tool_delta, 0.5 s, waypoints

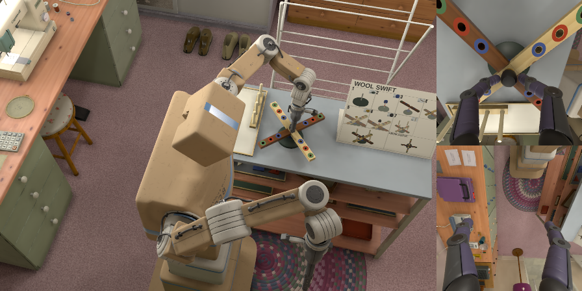R 246 1238 416, 3 100 -1, 23 0 97, 126, tips 0 -74 146, 0 74 147. L 329 1698 1178, -1 100 0, -21 0 -98, 31, tips 0 24 146, 0 -24 147. Base. Camera 1793, 0 84 54, 100 0 0

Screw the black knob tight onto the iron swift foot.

R500500500500500500500t500500500i500500500 L500500501499500442506t500502500i500496500
